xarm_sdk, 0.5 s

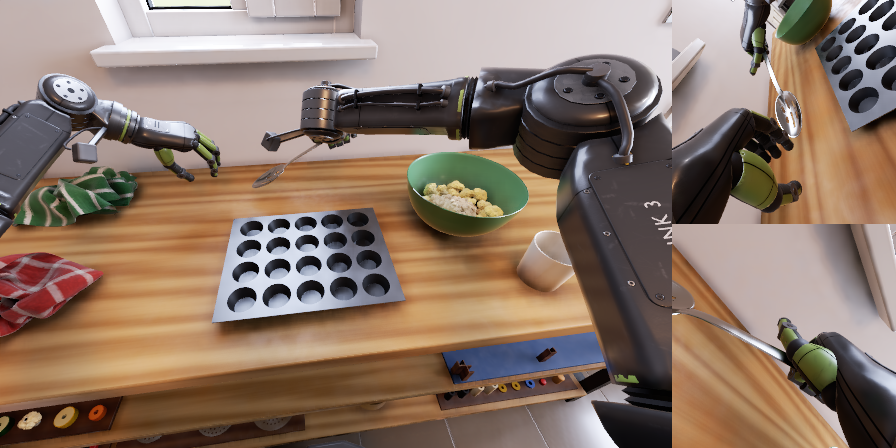R 664 -86 119, 25 -34 -91, 97 4 25, 0, tips 59 98 79, 23 48 65, 5 49 63, -12 46 62, -29 47 72. L 644 220 110, 24 -16 -96, -18 96 -20, 36, tips 13 -22 125, 24 -72 126, 3 -72 125, -13 -72 122, -28 -74 109. Base. Head -7 43. Camera 106 -8 435, 72 -9 -68, -12 -99 0
right.set_servo_cartesian([663.9, -86.3, 118.8, 164.7, 19.6, 87.3])
right.set_gripper_position(0)
right.move_thumb(58.5, 98.3, 78.6)
right.move_index(23.2, 48.3, 64.7)
right.move_middle(5.1, 48.8, 63.1)
right.move_ring(-12.0, 46.0, 61.8)
right.move_little(-29.1, 46.7, 71.7)
left.set_servo_cartesian([644.3, 219.7, 110.4, -168.1, 11.8, -167.1])
left.set_gripper_position(316)
left.move_thumb(13.0, -21.6, 124.6)
left.move_index(24.1, -72.2, 125.6)
left.move_middle(3.1, -72.2, 125.2)
left.move_ring(-12.8, -71.6, 121.6)
left.move_little(-27.7, -74.2, 109.3)
base.move(0.0, 0.0, 0.0)
head.move(-6.9, 43.0)

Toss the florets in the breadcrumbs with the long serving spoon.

right.set_servo_cartesian([664.0, -86.5, 126.2, 164.7, 19.4, 87.2])
right.move_thumb(54.5, 100.3, 77.6)
right.move_index(23.2, 48.3, 62.7)
right.move_middle(5.0, 49.3, 60.6)
right.move_ring(-12.0, 46.0, 59.8)
right.move_little(-29.0, 46.8, 69.7)
left.set_servo_cartesian([644.3, 219.3, 110.1, -168.2, 11.8, -167.1])
left.set_gripper_position(303)
left.move_thumb(14.7, -22.6, 124.6)
left.move_index(21.2, -71.3, 125.6)
left.move_middle(3.2, -72.0, 125.2)
left.move_ring(-12.8, -71.4, 121.6)
left.move_little(-27.3, -74.3, 108.7)
base.move(-0.1, 0.0, 0.0)
